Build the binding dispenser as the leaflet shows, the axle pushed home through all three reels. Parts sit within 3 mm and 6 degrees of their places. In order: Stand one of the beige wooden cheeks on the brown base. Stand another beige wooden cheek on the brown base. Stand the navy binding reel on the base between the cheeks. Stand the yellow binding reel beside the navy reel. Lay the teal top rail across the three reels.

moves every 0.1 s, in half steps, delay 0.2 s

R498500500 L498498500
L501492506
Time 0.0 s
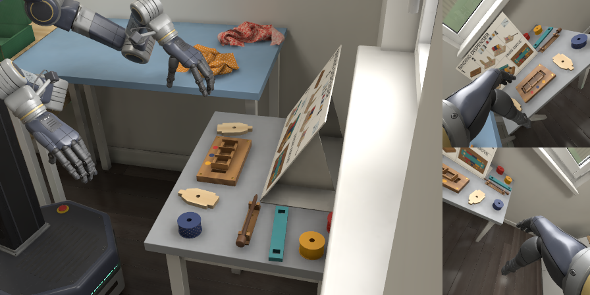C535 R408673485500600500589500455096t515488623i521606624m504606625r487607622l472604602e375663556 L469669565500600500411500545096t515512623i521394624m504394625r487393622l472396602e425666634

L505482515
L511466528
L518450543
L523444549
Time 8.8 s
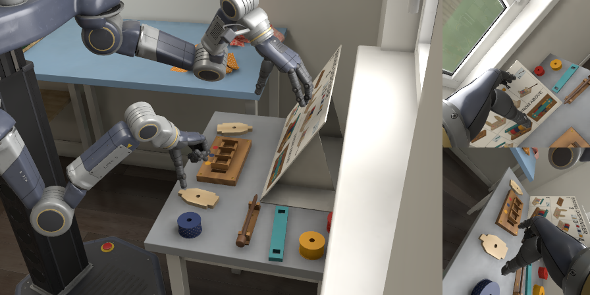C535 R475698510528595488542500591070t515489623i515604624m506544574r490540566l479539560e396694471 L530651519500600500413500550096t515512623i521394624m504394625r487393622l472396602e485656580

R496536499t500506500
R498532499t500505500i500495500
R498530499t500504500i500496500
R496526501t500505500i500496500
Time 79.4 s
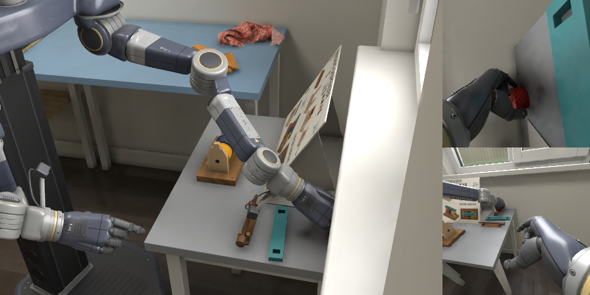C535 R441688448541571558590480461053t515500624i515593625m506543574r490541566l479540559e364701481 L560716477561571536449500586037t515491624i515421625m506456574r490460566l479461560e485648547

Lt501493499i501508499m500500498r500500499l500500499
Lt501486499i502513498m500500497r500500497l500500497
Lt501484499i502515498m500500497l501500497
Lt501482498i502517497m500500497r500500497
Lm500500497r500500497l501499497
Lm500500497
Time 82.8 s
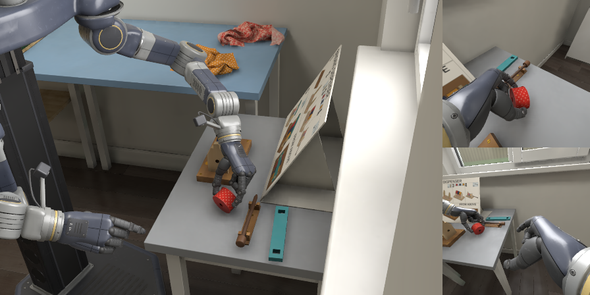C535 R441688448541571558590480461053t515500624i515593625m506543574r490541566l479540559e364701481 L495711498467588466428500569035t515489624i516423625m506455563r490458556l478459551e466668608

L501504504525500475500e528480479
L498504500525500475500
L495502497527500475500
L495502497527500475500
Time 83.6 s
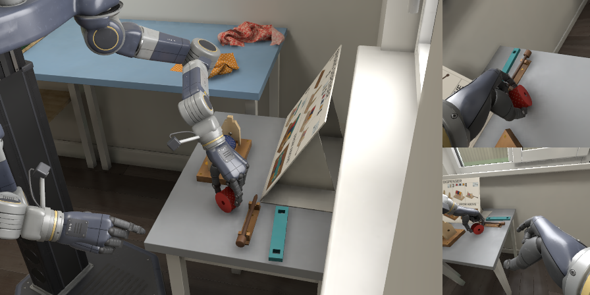C535 R441688448541571558590480461053t515500624i515593625m506543574r490541566l479540559e364701481 L496711499503600503428500570035t516489624i516423625m506455563r490458556l478459551e477661597

L493506498527500475500t502483498r499499499
L495506497527500475500
L495506497527500475500
L495508497527500475500
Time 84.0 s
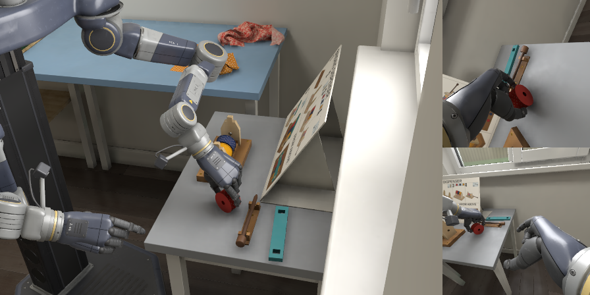C535 R441688448541571558590480461053t515500624i515593625m506543574r490541566l479540559e364702481 L496711499521595522428500570035t515489624i516423625m506455563r490457556l478459551e483659585

L495508497525500475500
L495508497525500475500
L496508499527500475500e500494434
L496510499527500475500e498492435
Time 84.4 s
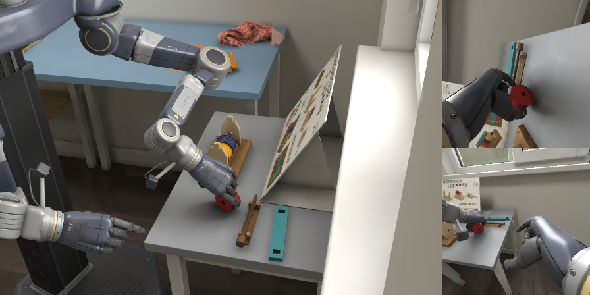C535 R441688448541571558590480461053t515500624i515593625m506543574r490541566l479540559e364702481 L496712498538584539428500570035t515489624i516423625m506455563r490457556l478459551e485657572

L496510499525500475500
L496506501515500486500
hold
L499504502502500500500
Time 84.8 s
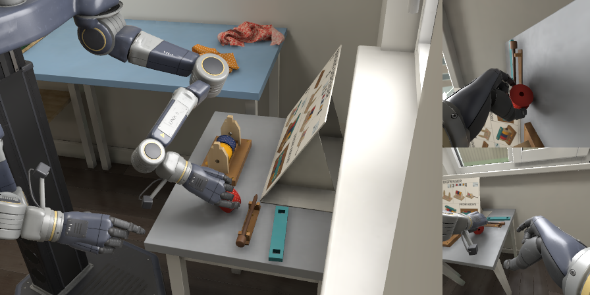C535 R441688448541571558590480461053t515500624i515593625m506543574r490541566l479540559e364701481 L495712498552568552428501570035t514489624i515423625m506455563r490457556l478459551e485656558

L499504502
L499500502
L499482504
L499460506498498500500t504482498i501516498
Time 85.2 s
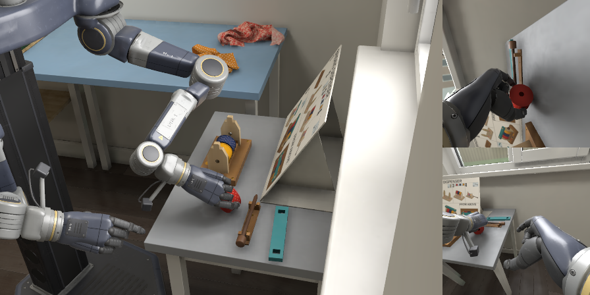C535 R441688448541571558590480461053t515500624i515593625m506543574r490541566l479540559e364701481 L496712498552567553428501570035t515489624i515423625m506455563r490457556l478459551e485656556

L501430512496492501500
L501408520495484503500e515466511
L501404539493480506500t499483498e516464523
L502410557493480506500e519450536
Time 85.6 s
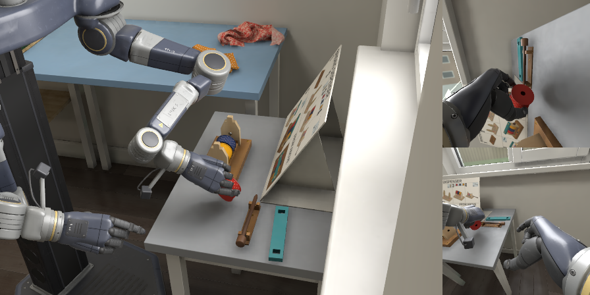C535 R441688448541571558590480461053t515500624i515593625m506543574r490541566l479540559e364701481 L496701500549568554426501567035t518489624i515423625m506455563r490457556l478459551e486654558

L500422574493480504500e523418544
L501436586493478504500e520398555
L502454598493478504500e510408576
Re503502497 L501470605493478504500e499420587
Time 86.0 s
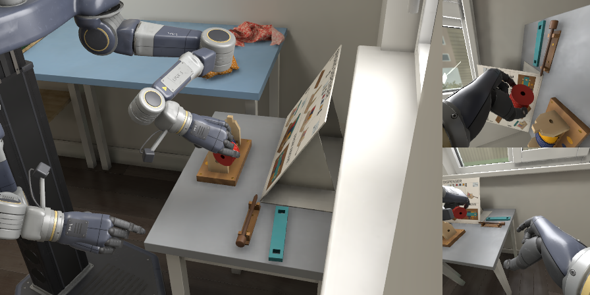C535 R441688448541571558590480461053t515500624i515593625m506543574r490541566l479540559e364701481 L496683513539573556416502555035t517489624i515423625m506455563r490457556l478459551e491641566

L500484607493478506500e486422594
L500496609493478506500e474416595
L500514607493478506500e463426593
L500526599493480504500e459458586
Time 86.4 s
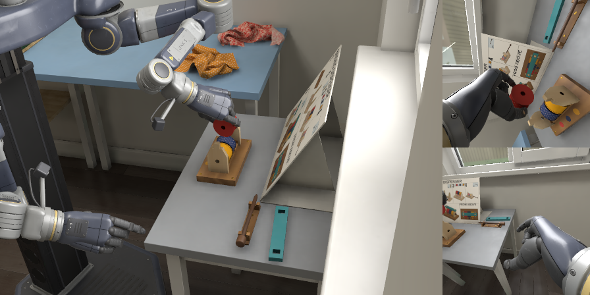C535 R441688448541571558590480461053t515500624i515593625m506543574r490541566l479540559e364701481 L496677536527578557409502541035t517489624i515423625m506455563r490457556l478459551e490622584

L500534576495482503500e469496567
L500536551497486503500t499483498e481514542
L500530525
L500518508498498500500
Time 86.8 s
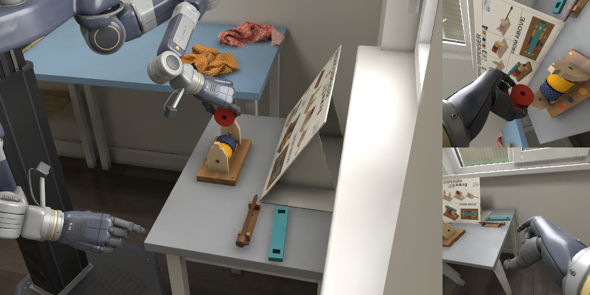C535 R441688448541571558590480461053t515500624i515593625m506543574r490541566l479540559e364701481 L495684556516581556404501527035t517489624i515423625m506455563r490457556l478459551e482612603

L499510502
hold
hold
L498500500
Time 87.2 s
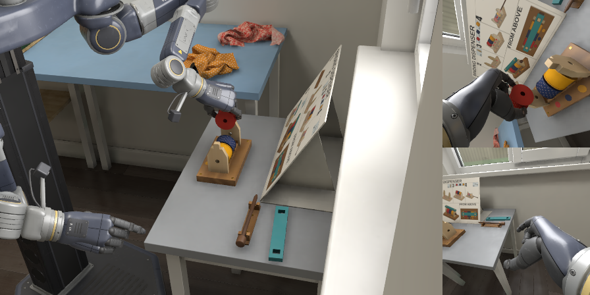C535 R441688448541571558590480461053t515500624i515593625m506543574r490541566l479540559e364701481 L496688558515582555403500525035t515489624i515423625m506455563r490457556l478459551e481615606

hold
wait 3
L498498499
L497496497
hold
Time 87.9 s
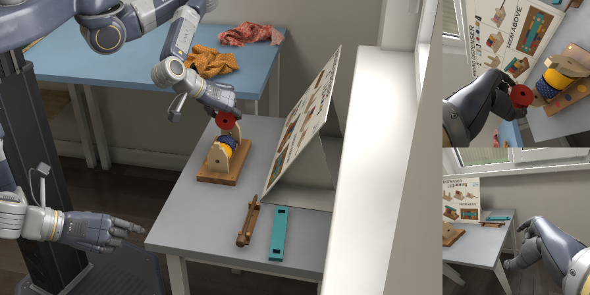C535 R441688448541571558590480461053t515500624i515593625m506543574r490541566l479540559e364701481 L496688558515582555403500525035t515489624i515423625m506455563r490457556l478459551e481615606

hold
hold
L499528496514502497500
L498556490525504494500
L500558490517502496500e530544437
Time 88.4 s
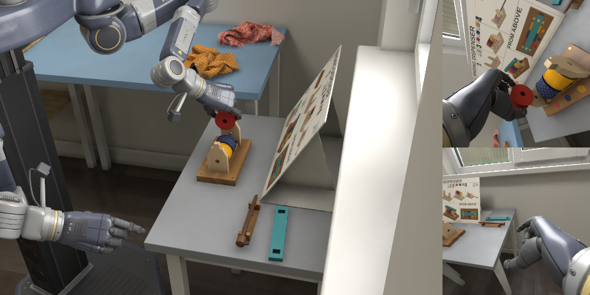C535 R441688448541571558590480461053t515500624i515593625m506543574r490541566l479540559e364701481 L496688557515582555403500525035t515489624i515423625m506455563r490457556l478459551e482615606

L499544496506500499500e513526470
L498530500
L497520503
L498510500
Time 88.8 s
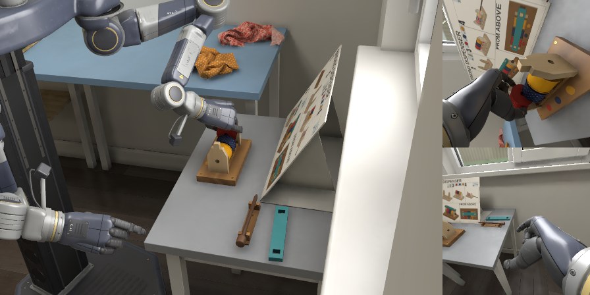C535 R442688448540571558590480461053t515500624i515593625m506543574r490541566l479540559e364702481 L496699556518574565404500526035t515489624i515423625m506455563r490457556l478459551e488624594

L497504497
hold
L497500497
L498502499498500500500
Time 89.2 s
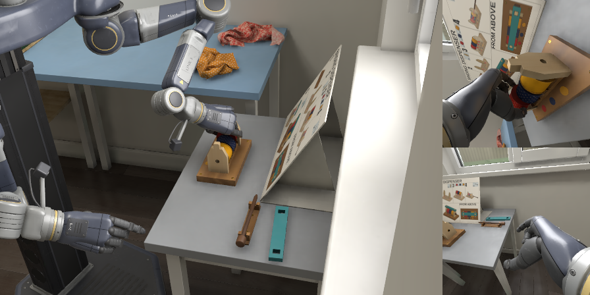C535 R441688448541571557590480461053t515500624i515593625m506543574r490541566l479540559e364701481 L496702556518574565404500526035t515489624i515423625m506455563r490457556l478459551e488626593

L499504502494500501500t499483498i502517497
L499504506492500502500
L499506506490500500500
L499508504492500500500
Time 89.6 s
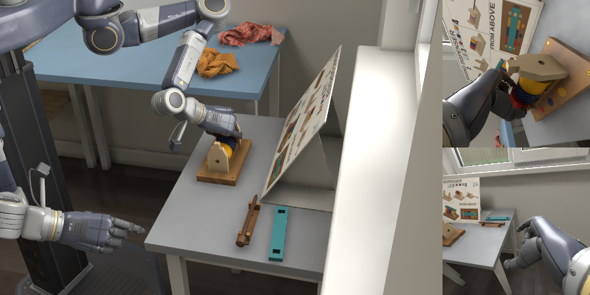C535 R441688448541571558590480461053t515500624i515593625m506543574r490541566l479540559e364701481 L496703556517576563404500526035t515489624i515423625m506455563r490457556l478459551e488626594

L499510504494500501500
L499506502
hold
hold
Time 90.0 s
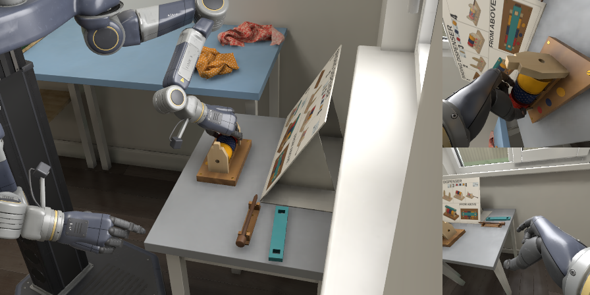C535 R441688448541571558590480461053t515500624i515593625m506543574r490541566l479540559e364701481 L496704557517579559404501526035t514489624i515423625m506455563r490457556l478459551e486626598

Lt501492500i501509499
Lt501500500i500501500
L500496500t500501500i500498500
Lt500502500i500497500
L498498500t499503500i500496500
Lt500507500i500491500m500501503r500501502l500501502
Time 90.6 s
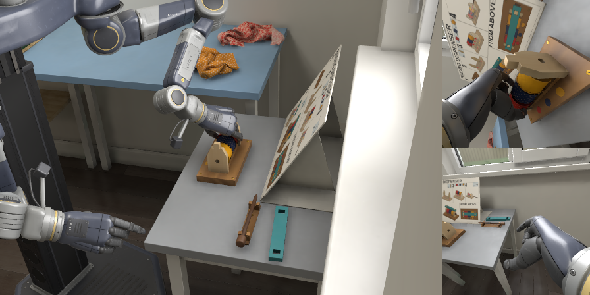C535 R441688448541571558590480461053t515500624i515593625m506543574r490541566l479540559e364701481 L496705557516580558404500526037t514490624i515421626m506455563r490457556l478459551e486626599

Lt500511500i500486500m500501507r501503503l501503503
Lt501508500m500502508r500502506l501502505
Lt501504500m500501507r500501504
R502498501t500504500i500496500 L498496500t501500500
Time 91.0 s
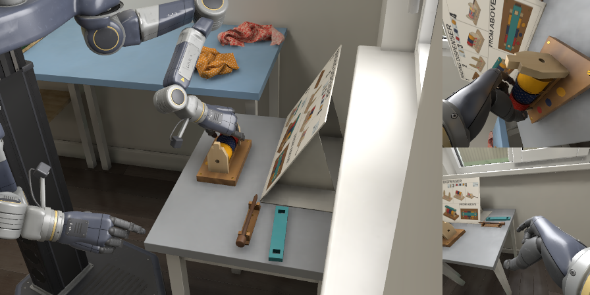C535 R441688448541571558590480461053t515500624i515593625m506543574r490541566l479540559e364701481 L496705557516580558404500526048t514497624i515411626m506456566r490458557l478460553e486626599

R517496504498500500500t500512500i500488500 L498482499498502500500m500500503r500500502l500500502
R539494509496500501500 L500464498496502499500r500500502
R567494514489498505500t500511500i500489500 L503442505489506498500r500500502l500500502e477446541
R589494519483496506500t500510500i500495500 L511424518481510498500r500500502e447422579
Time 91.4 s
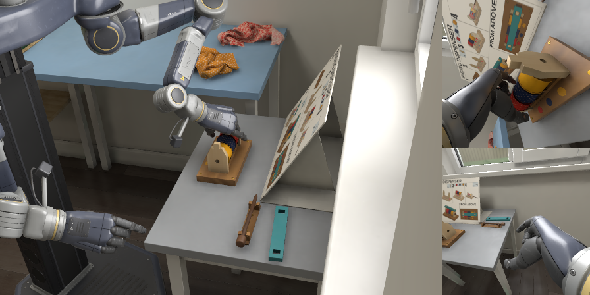C535 R442688448541571557590480461050t515502624i515591625m506543574r490541566l479540559e365701481 L496704557516580558404500527055t515501624i515406626m506457573r490459561l479461556e486625599

R596498524479496507500t500503500i500495500 L518430539477512497500r500500502l501500502
R594502524479498507500t500502500i500496500 L526446557477512497500r500500502e375452629
R596506524479498507500t500502500i500496500 L534478570477512497500e355484624
R601512525477498508500t501503499i501496499 L539512577477512497500e360490594
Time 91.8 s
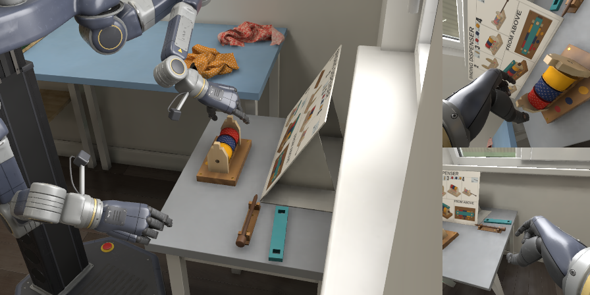C535 R461687452535579550592480466029t515517625i515578625m506543574r490541566l479540559e376700476 L499690560521586546406505533054t515501624i515405626m506457574r490459564l478461559e474611615

R601520527477496508500t500501500i500499500 L537540575475514498500e375506568
R601528525477496508500t500504500i500496500 L534556570474514496500e394534553
R593538525479498507500t500501500i500501500 L528562565476512496500
R580548524479498507500i500501500 L525560562477512497500
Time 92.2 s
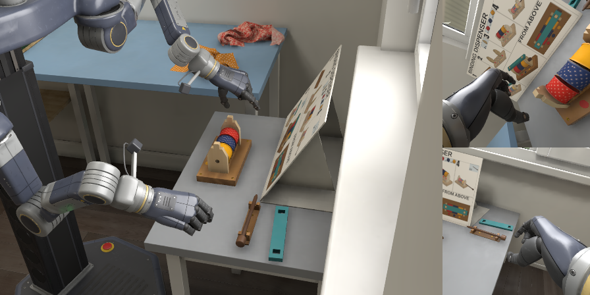C535 R483690457529588537594481472025t515519624i515573625m506543574r490541566l479540559e390697474 L507691575525593528409513540054t515501624i515405626m506457574r490459566l479461560e445608636

R554548518483498504500t500499500 L520544549484510500500e460532514
R527540510490498502500 L512526532490506500500e488510503
R509526502496500501500 L506512515496502499500
hold
